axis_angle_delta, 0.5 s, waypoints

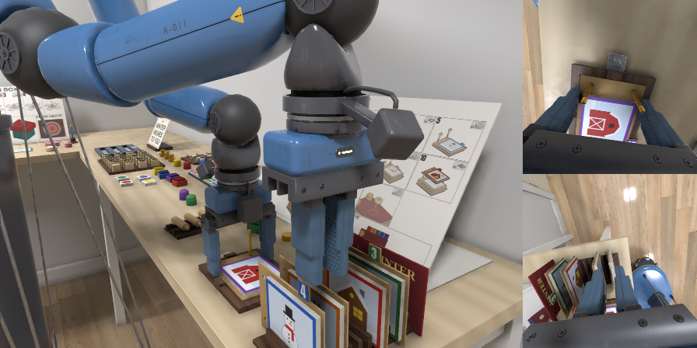R 627 -352 146, 0 0 -100, -75 -66 0, 19. L 495 -125 25, 1 1 -100, 76 65 1, 87. Base. Camera 632 -674 317, -18 95 -26, 98 18 -2

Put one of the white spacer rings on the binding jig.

right position: 0.0 0.1 -0.1
left position: 0.0 0.0 4.0; rotation: -0.22 0.19 0.96 0.5
base: 0.0 0.0 0.0
